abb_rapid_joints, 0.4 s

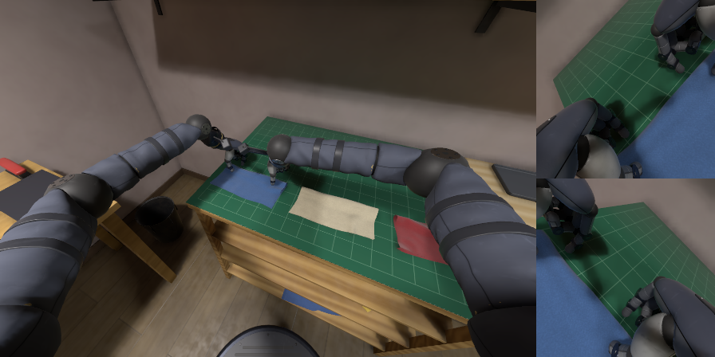R joints 85 18 -96 85 51 -72 84, 623 -18 820, -3 6 -100, 99 -12 -4, 21, tips 15 21 124, 15 72 126, 7 44 74, -10 40 66, -21 40 59. L joints 75 28 -75 63 84 -57 -11, 685 120 819, -6 -1 -100, -73 68 4, 21, tips 15 -22 124, 15 -72 125, 6 -44 74, -10 -40 66, -21 -39 59. Torso joints 591. Base. Head 0 45. Camera 132 0 1305, 71 0 -71, 0 -100 0
T_ROB_R: MoveAbsJ [84.8,18.2,-95.7,85.4,51.0,-72.5,83.6], vmax, fine, tool0;
T_ROB_R: g_MoveTo 21.3;
T_ROB_R: Set_thumb [14.9,21.5,124.3];
T_ROB_R: Set_index [15.3,71.9,125.8];
T_ROB_R: Set_middle [6.6,43.6,73.8];
T_ROB_R: Set_ring [-9.8,40.3,65.8];
T_ROB_R: Set_little [-21.1,39.5,59.1];
T_ROB_L: MoveAbsJ [75.1,27.6,-75.5,63.3,83.9,-56.6,-10.6], vmax, fine, tool0;
T_ROB_L: g_MoveTo 21.3;
T_ROB_L: Set_thumb [14.8,-21.7,124.2];
T_ROB_L: Set_index [15.2,-72.3,125.2];
T_ROB_L: Set_middle [6.1,-43.7,74.5];
T_ROB_L: Set_ring [-9.7,-40.0,65.9];
T_ROB_L: Set_little [-20.9,-39.4,59.4];
Set_torso [591.4];
Set_base [0.0,0.0,0.0];
Set_head [0.1,45.1];

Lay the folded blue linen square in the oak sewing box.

T_ROB_R: MoveAbsJ [84.1,18.0,-96.0,85.0,50.4,-72.0,83.8], vmax, fine, tool0;
T_ROB_R: g_MoveTo 21.4;
T_ROB_R: Set_thumb [15.1,21.8,124.3];
T_ROB_R: Set_index [15.2,71.5,125.8];
T_ROB_R: Set_middle [5.8,43.8,73.0];
T_ROB_R: Set_ring [-9.8,40.3,65.6];
T_ROB_R: Set_little [-21.2,39.6,58.6];
T_ROB_L: MoveAbsJ [74.4,27.5,-75.5,62.9,83.7,-56.1,-10.9], vmax, fine, tool0;
T_ROB_L: g_MoveTo 21.5;
T_ROB_L: Set_thumb [15.0,-21.8,124.3];
T_ROB_L: Set_index [15.1,-72.4,125.1];
T_ROB_L: Set_middle [6.3,-43.7,74.2];
T_ROB_L: Set_ring [-10.3,-40.1,65.1];
T_ROB_L: Set_little [-20.6,-39.3,59.5];
Set_base [0.1,0.0,0.0];
Set_head [0.2,45.1];
